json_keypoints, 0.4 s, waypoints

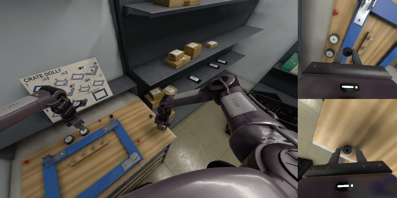R 478 -257 32, 0 0 -100, 59 81 0, 48. L 584 250 173, 0 0 -100, -83 -56 0, 28. Base. Camera 133 -27 790, 63 -23 -74, -34 -94 0
{"right": {"points": [477.3, -257.3, 152.4, 457.4, -284.2, 32.3, 497.6, -229.6, 32.5]}, "left": {"points": [583.6, 249.9, 292.6, 564.0, 236.1, 172.7, 603.4, 263.0, 172.6]}, "base": [0.0, 0.0, 0.000]}

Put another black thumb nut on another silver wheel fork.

{"right": {"points": [477.7, -257.0, 146.5, 457.8, -283.9, 26.4, 497.8, -229.2, 26.7]}, "left": {"points": [583.4, 249.6, 292.8, 575.3, 243.7, 172.8, 591.8, 255.0, 172.8]}, "base": [0.0, 0.0, 0.001]}
